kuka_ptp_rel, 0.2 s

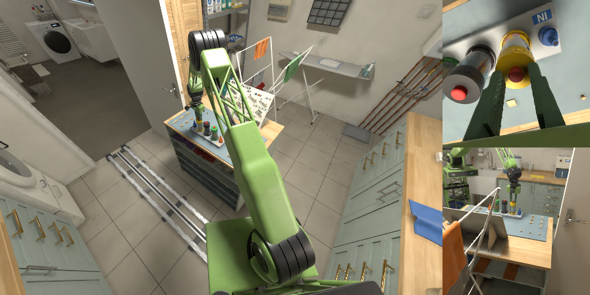R joints -14 57 83 0 39 67, 967 225 991, 0 0 -100, 80 60 0, 30. Torso joints 842. Base. Head -8 50. Camera 16 184 1759, 64 -9 -77, -14 -99 0

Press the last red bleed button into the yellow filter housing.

PTP_REL {A1 -0.03, A2 -0.36, A3 0.25, A4 -0.01, A5 0.07, A6 0.03}
GRIP(39.7)
